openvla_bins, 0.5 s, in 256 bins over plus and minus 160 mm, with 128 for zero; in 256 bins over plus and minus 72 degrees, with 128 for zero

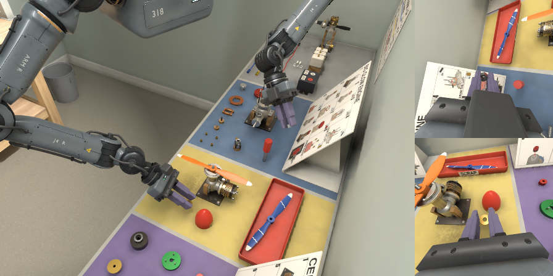R -56 189 924, 74 61 27, -30 67 -68, 23. L 250 -45 945, 28 96 -4, -68 23 69, 16. Base. Camera 838, 2 -71 -71

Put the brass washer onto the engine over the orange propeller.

143 66 87 128 128 128 0 128 128 128 128 128 128 0 128 128 128
